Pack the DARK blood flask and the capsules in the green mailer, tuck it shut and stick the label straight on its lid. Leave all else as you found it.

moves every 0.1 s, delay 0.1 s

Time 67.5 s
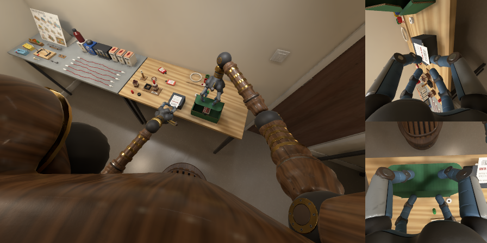C564 R552688389487595472464521591088t500446679i554500679m500554679r446500678e600630312 L477709382531555578539567437036t500528679i527500679m500473679r472500679e397662241

L502510508495496494500
L501504503e502503507
Le498500505
L500499498500500500500
Rr500500501
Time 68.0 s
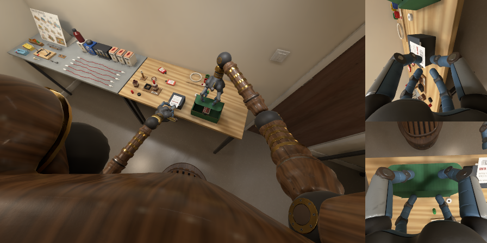C564 R552688389487595472464521591088t500446679i554500679m500554679r447500678e600630311 L477714386533557575548558434036t500528679i527500679m500473679r472500679e399664244

hold
R500502495503500498500t500506500i494500500m500493500r505500500
R499507489510498495500t500512500i489500500m500488500r511500500e516508485
R498510485515497494500t500512500i488500500m500487500r513500500e523512477
R499509486517498493500t500512500i487500500m500487500r513500500e518516475
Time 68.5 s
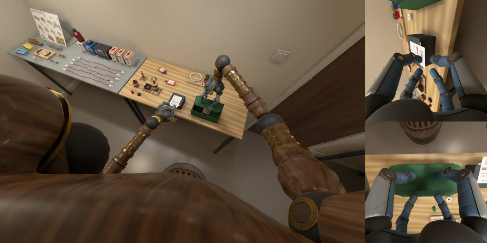C564 R552690387493598482464514592073t500454679i549500679m500547680r452500679e604632308 L477714386533558575549558434036t500528679i527500679m500473679r472500679e399664244

R499508490517499493500t500505499i488501499m500493499r507500499e511517476
R498508493516500493500t500506500i493501499m500493499r507500499e508516478
R499509495516500493500t500501499i497501498m500496498r503500499
R500509496517500493500t500505498i492500497m501491497r508500497
R500508497517500493500
